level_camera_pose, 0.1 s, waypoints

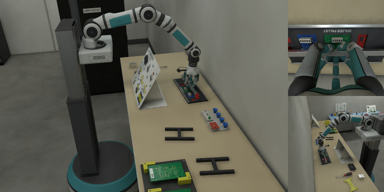R 284 934 1761, -8 100 0, 69 6 72, 16, tips 0 -21 146, 19 -7 146, 6 16 145, -6 8 140, -17 -1 145. Base. Camera 977, -2 50 87, 100 5 0
R571734690492600500569506572016t500500500i500500500m500500500r500500500l500500500 B500500500

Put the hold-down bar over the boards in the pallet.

R571736690492600499569506572001t499512494i488513491m506488497r502496497l512490495 B500501500
